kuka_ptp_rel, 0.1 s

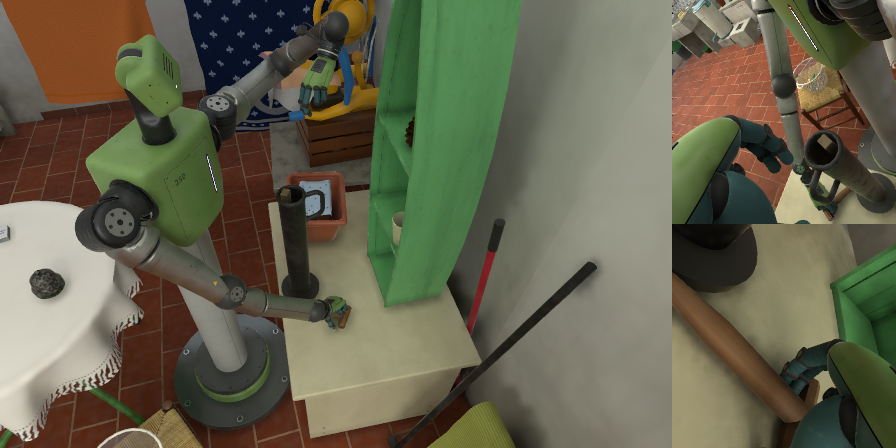R joints 33 -12 -77 20 101 -20 -107, 451 129 17, 29 2 -96, -6 100 1, 56, tips 15 11 124, 23 82 125, 7 83 125, -10 40 66, -21 39 60. L joints 75 87 -36 111 142 -108 -53, 291 364 734, 0 0 -100, 16 99 0, 52, tips 15 -13 124, 24 -80 126, 7 -81 125, -10 -40 67, -21 -39 59. Camera 741 -643 1411, -24 64 -73, 94 35 0

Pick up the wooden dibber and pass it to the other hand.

R: PTP_REL {A1 0.19, A2 0.43, A3 -1.32, A4 1.10, A5 -1.04, A6 -0.60, A7 1.96}
R: GRIP(49.4)
R: SET_thumb({thumb_x 0.0, thumb_y 3.1, thumb_z 0.0})
R: SET_index({index_x 0.0, index_y -2.6, index_z 0.0})
R: SET_middle({middle_x 0.1, middle_y -1.6, middle_z 0.0})
